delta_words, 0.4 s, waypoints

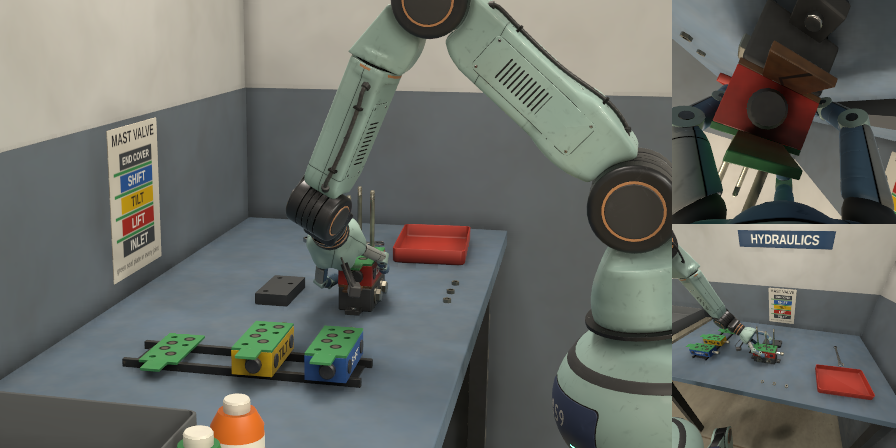R 18 440 1661, 17 55 82, -97 -5 23, 69, tips 0 -63 147, 26 15 146, -29 16 147. Base. Camera 505, 0 22 98, 100 0 0

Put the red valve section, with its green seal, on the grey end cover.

R right 0 close 10t500500500i494497500m507496500 B500500500
